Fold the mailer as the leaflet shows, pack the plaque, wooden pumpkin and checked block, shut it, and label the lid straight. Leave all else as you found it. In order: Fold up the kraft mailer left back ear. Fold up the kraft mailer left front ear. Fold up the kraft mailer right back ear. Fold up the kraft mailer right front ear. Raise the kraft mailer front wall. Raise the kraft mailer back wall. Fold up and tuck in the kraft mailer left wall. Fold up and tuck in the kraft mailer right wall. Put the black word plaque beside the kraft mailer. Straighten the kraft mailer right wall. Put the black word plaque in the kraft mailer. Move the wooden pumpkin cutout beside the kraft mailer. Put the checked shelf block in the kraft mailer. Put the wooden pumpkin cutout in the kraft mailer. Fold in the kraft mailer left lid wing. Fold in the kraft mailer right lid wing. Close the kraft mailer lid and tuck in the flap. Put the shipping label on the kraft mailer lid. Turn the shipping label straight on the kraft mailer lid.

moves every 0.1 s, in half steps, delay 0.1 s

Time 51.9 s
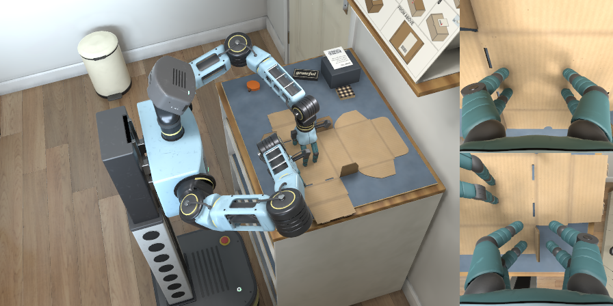C552 R525836484533594509527500404038t519472631i519527631m481522632r481478632e515758408 L536847524501600500528500404080t518548631i519451631m481452631r481551631e485773577

Rm500488496r500512496
Rm500488495r500512495
Rm500489495r500511495
Rm500489494r500511494
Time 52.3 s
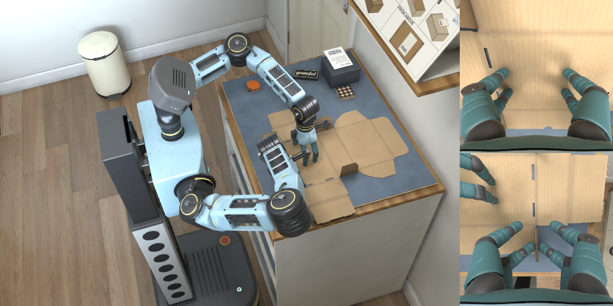C552 R525836484533594509527500404040t519472631i519528631m481508627r481492627e515758408 L536847524501600500528500404080t518548631i519451631m481452631r481551631e485773577

Rm500489494r500511494
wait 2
R509494505500498500500
R521490508
R537486514
R550488517
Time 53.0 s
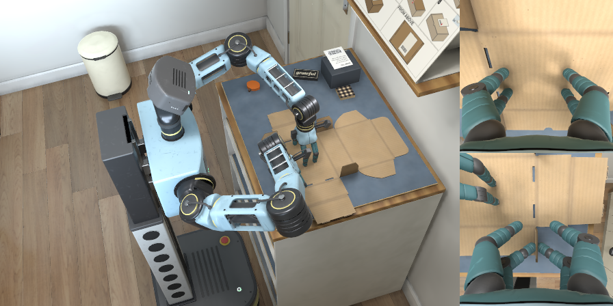C552 R526836485533594509528500404040t519472631i519528631m481507626r481493626e515758408 L536847524501600500528500404080t518548631i519451631m481452631r481551631e485773577

R559494519
R567504520
R567516520
R563526517
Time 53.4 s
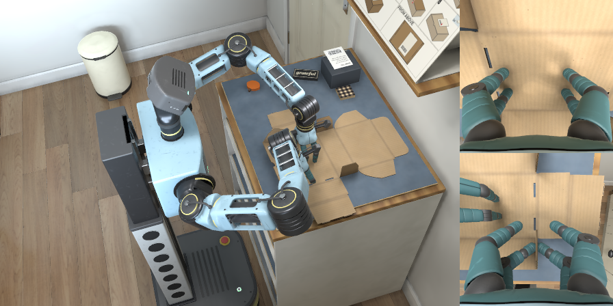C552 R534834487532594509528500404040t519472631i519528631m481507626r481493626e516759410 L536847524501600500528500404080t518548631i519451631m481452631r481551631e485773577

R553534515
R543536513e512514521
R533534509
R522530505
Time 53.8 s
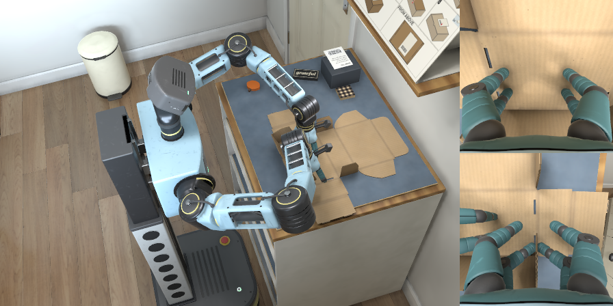C552 R543838490532594509528500404040t519472631i519528631m481507626r481493626e518762413 L536847524501600500528500404080t518548631i519451631m481452631r481551631e485773577

R513520505
R507512501
hold
hold
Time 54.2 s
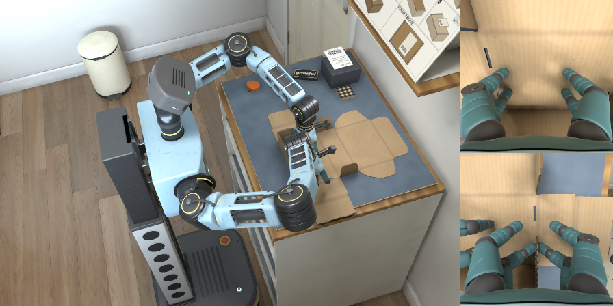C552 R545842491532594509528500404040t519472631i519528631m481507626r481493626e519764415 L536847524501600500528500404080t518548631i519451631m481452631r481551631e485773577

R503504501
hold
L496512502
L496496502
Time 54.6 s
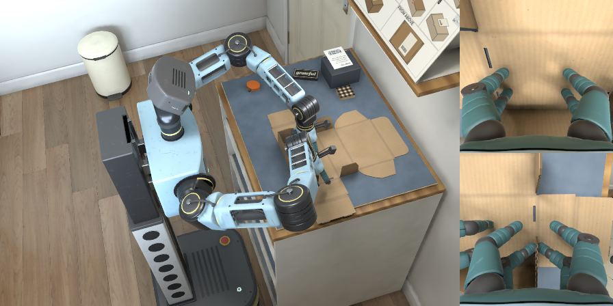C552 R545842491532594509528500404040t519472631i519528631m481507626r481493626e519764415 L536847524501600500528500404080t518548631i519451631m481452631r481551631e485773577

L494470501
L489436501
L478410495m500499500r500498500
L465400490
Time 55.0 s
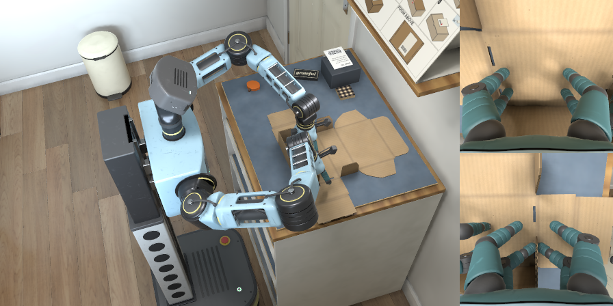C552 R546842491532594509528500404040t519472631i519528631m481507626r481493626e519764415 L536844524500600500528500404080t518548632i519452631m481453631r481550631e484771577

L445414486
L425436480e474460516
L417472479e477470517
L424514478
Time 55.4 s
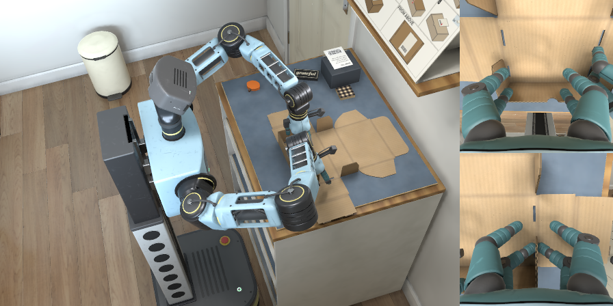C552 R546842491532594509528500404040t519472631i519528631m481507626r481493626e519764415 L528830522501600500528500404080t518548632i519452631m481452631r481549631e480764580

L444546484
L468564493
L488566497
L501564502
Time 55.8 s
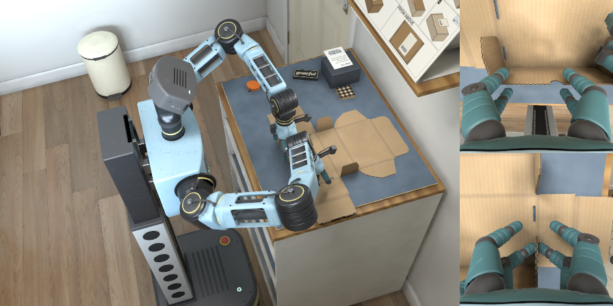C552 R546842491533594509528500404040t519472631i519528631m481507626r481493626e519763415 L519834519501600501528500404080t518548632i519452631m481452631r481548631e478763582

L506558504
L508550503
L507542501
L504534500
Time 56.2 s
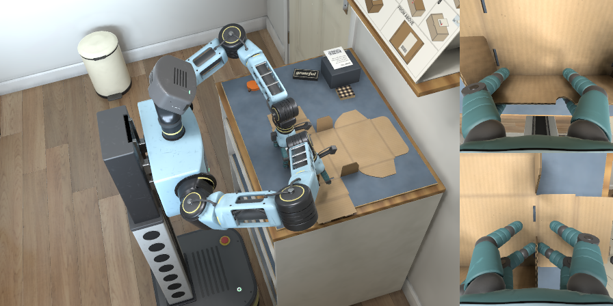C552 R546842491532594509528500404040t519472631i519528631m481507626r481493626e519763415 L519844519500600500528500404080t518548632i519452631m481452631r481548631e481767581

L501528502
L499524503
L498524501t500501500
hold
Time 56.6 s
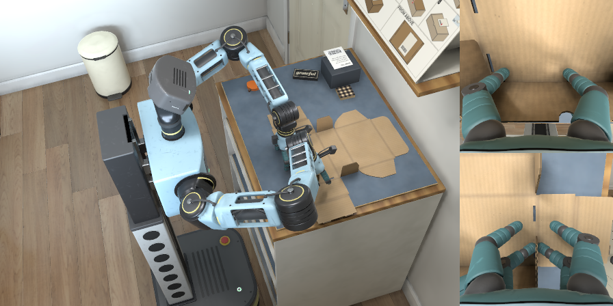C552 R546842491533594509528500404040t519472631i519528631m481507626r481493626e519763415 L520847519501600500528499404080t518548631i519452631m481452631r481548631e481769581

hold
hold
Rm500495498r500505498 Lt501501500i500501501
Rm500499500r500499500
Rt500503500i500497500m500499500r500501500 L499522503t501502500
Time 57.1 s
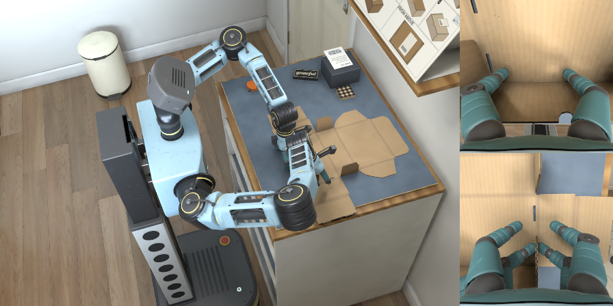C552 R546842491533594509528500404040t519472631i519528631m481507626r481493626e519763415 L520848519502600500528499404080t518547631i519451630m481452631r481548631e481769581

Ri500496500m500499500r500501500 Li500502502
R508500503t500503500 Lt501502501
R520494506i500498500
R541486512
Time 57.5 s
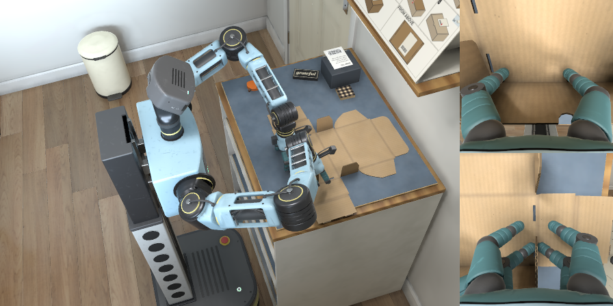C552 R546842491533594509528500404034t519475631i519525631m481508627r481492627e519764415 L520848519502600500527500404080t518548630i519451631m481452631r481548631e481769581

R564478519500498500500r500502499
R582470524m500498499 Lt501502501
R590468527m500506501r500495501 Li500502502
R579474523502498499500m500512503r500488503
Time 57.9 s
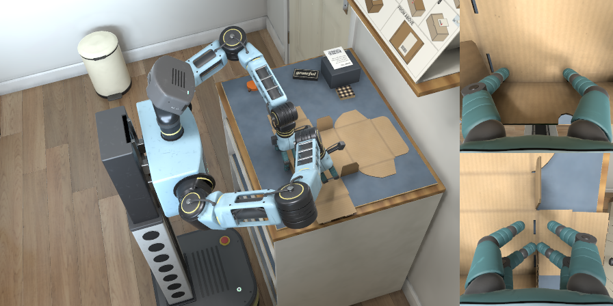C552 R554839493532594509529500404033t519475631i519524631m481508627r481493626e520764418 L520847519502600500527500404080t518548631i519451631m481452631r481548631e481769581

R556492516m500513504r500486504
R533502509t500501500m500511503r500489503 Lt501503500i500502501
Rr500493502
Rm500504501r500496501
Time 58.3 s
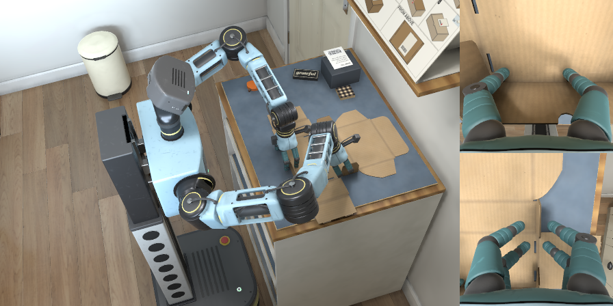C552 R564837496532594510529500404032t519475631i519524631m481519630r481480630e521766422 L520847519503600501527500404080t518548631i519452631m481452631r481548631e481769581

R503502501 Li500502501
hold
Rm500501500
hold
Rr500499500
hold
R502502499
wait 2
Rt500512500i500495501 Li500503501
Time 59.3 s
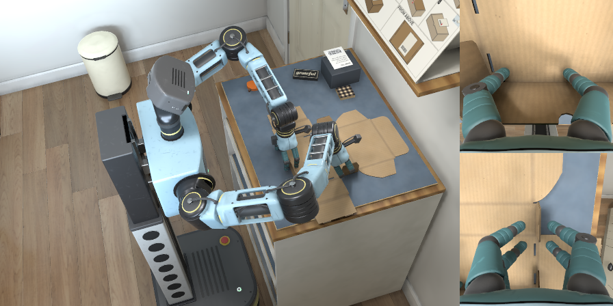C552 R565837496533594510529500404032t519476631i519524631m481524631r481476631e521766422 L520847519502600501527500404080t518548631i519452631m481452631r481548631e481769581

Ri500488497
Rt500513499i500488496
Rt500510498i500488496
Ri500488495
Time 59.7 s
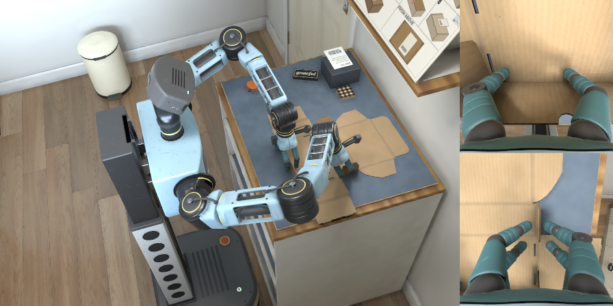C552 R565837496533594510529500404011t519488631i519516630m481524631r481476631e521766422 L520847519503600501527500404080t518548631i519452631m481452631r481548631e481769581

Ri500488495
Rt500503499i500489494
Rt500504499i500489494
Rt500507498i500489494 Li500502500m500500499
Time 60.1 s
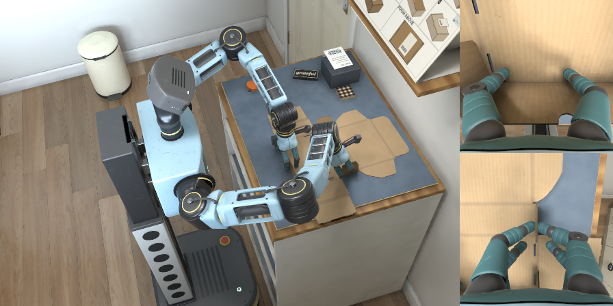C552 R565837496533594510529500404000t519492630i519508627m481524631r481476631e521766422 L520847519502600501527500404080t518548631i519452631m481452631r481548631e481769581

Rt500509498
Rt500510497 Lt501503501
Rt500511495
Li500503501m500499500
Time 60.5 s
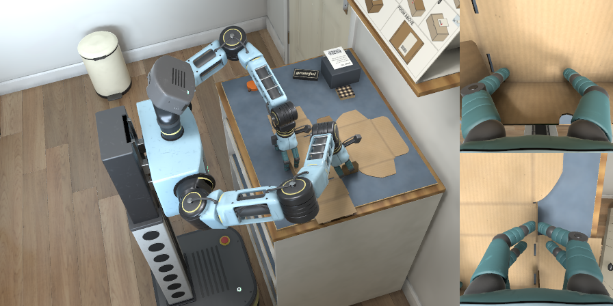C552 R565837496533594510529500404000t519494631i519508627m481524631r481476631e521766422 L520848519503600500527499404080t518548631i519452630m481453631r481548631e481769581

hold
hold
R488496499 Li500502502m500499500
R475494498
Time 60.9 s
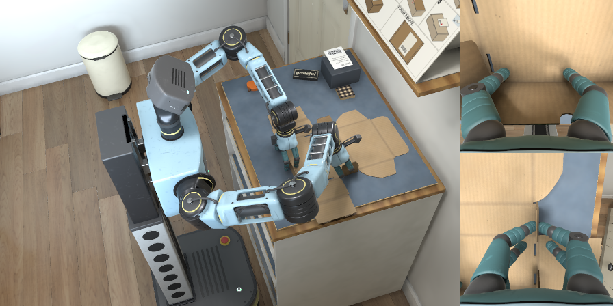C552 R565837496533594510529500404000t519495630i519509627m481524631r481476631e521766422 L520847519503600500527499404080t518548632i519452630m481452631r481548631e481769581

R459492493
R448494487 Lt502503500m500499501
R439502482e489482476
R433512480
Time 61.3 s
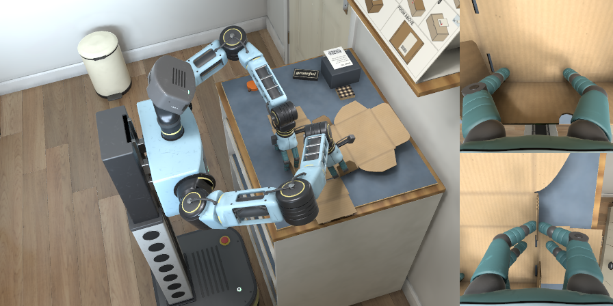C552 R559836495533594511529500404000t519495630i519509627m481524631r481476631e520765419 L520847519503600500527499404080t518548632i519452631m481452631r481548631e481769581

R436524481499500498500
R443532482500500496500
R455538483502500490500 Lt501503499
R465538486505500487500
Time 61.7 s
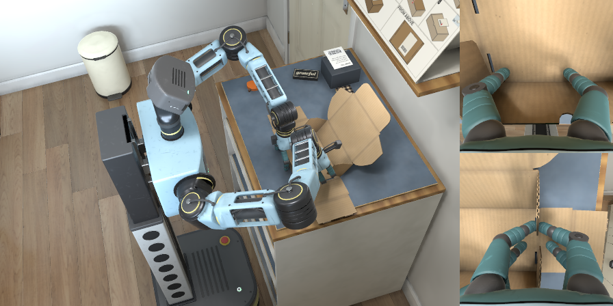C552 R550839492535593511529500404000t519495630i519509627m481524631r481476631e519763416 L520847519503600500527500404080t519548631i519452631m481451632r481548631e481769581

R474536488505500482500
R481530493505500482500 Lt501503500m500501499
R488522497503500488500
R493512499
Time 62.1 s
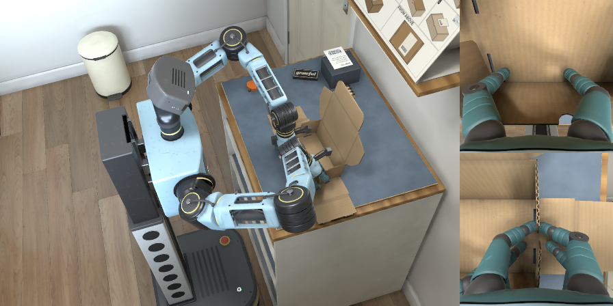C552 R546844491544589513529500404000t519495630i519509627m481524631r481476631e519764414 L520848519502600501527500404080t519548630i519452631m481452631r481548631e481769581

R497506499501502497500
Lt501503501
R499504498
hold
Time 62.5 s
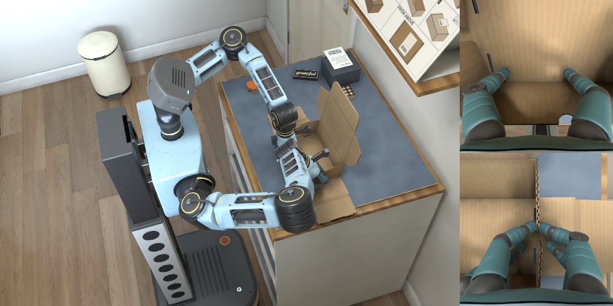C552 R546844491547587514529500404000t519495630i519509627m481524631r481476631e519764414 L520847519502600501527500404080t519548631i519452631m481452631r481548631e481769581

Lt501502501
R497504499498500505500 Lm500499500
R497504499496500511500
R497504499495500518500
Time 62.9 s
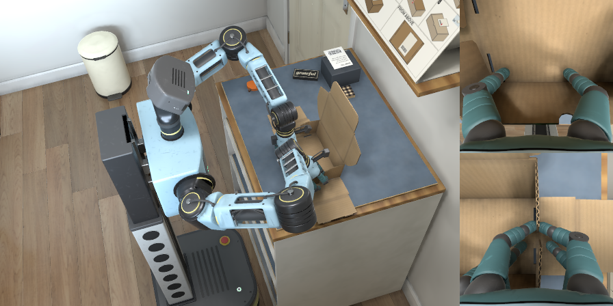C552 R546845491546588514529500404000t519495630i519509627m481524631r481476631e519764414 L520847519503600500527500404080t519548631i519452631m481452631r481548631e481769581

R497506497494500520500
R497504499495500518500e500496509
R497504499497500512500
Lt501503500
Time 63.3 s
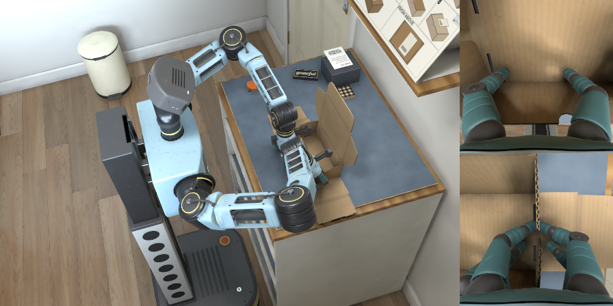C552 R545845491538592511529500404000t519495630i519509627m481524631r481476631e519764414 L520847519503600500527500404080t519548631i519452631m481452631r481548631e481769581

Lm500499501
hold
hold
Rt499499499m500494501r500505501
Rt498499499m500488497r500512497
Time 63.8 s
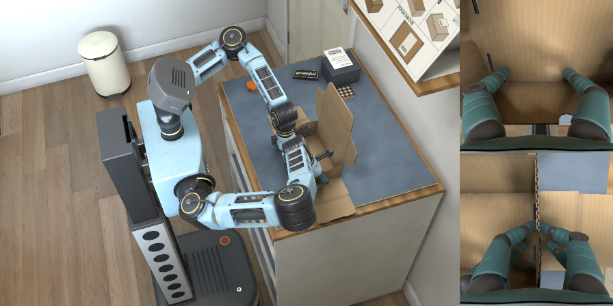C552 R545845491536593511529500404000t519495630i519509627m481524631r481476631e519764415 L520847519503600500527500404080t519548631i519452631m481451632r481548631e481769581

Rm500488497r500512497 Lm500501500
Rt498504498m500488496r500512496
Rt498507497m500488495r500512495 Lm500501499
Rt499511496m500488495r500512495 Li500501501m500501499
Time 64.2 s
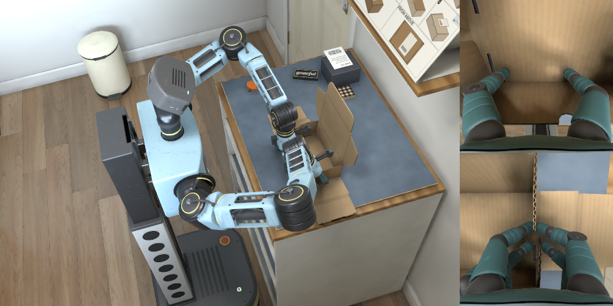C552 R545845491536593511529500404000t518491631i519506626m481512629r481488628e519764415 L520847519502600500527500404080t519548631i519452631m481451632r481548631e481769581

Rt501514495m500489494r500511494
Rt502515495m500489494r500511494
hold
hold
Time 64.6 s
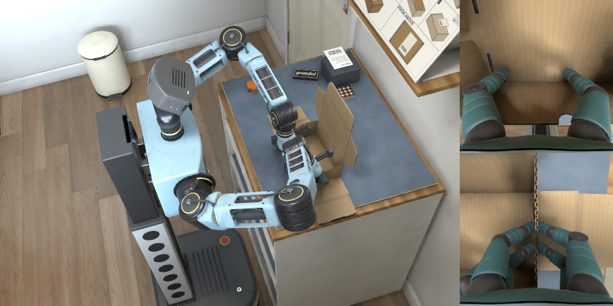C552 R545845491536593511529500404000t518494630i519508626m481507627r481493626e519764415 L520847519503600500527500404080t519548631i519452631m481453631r481548631e481769581

Rt500499499
Rt500499498
Rt500499497 Lt501502500
Rt500503496i500491495 Lm500499500
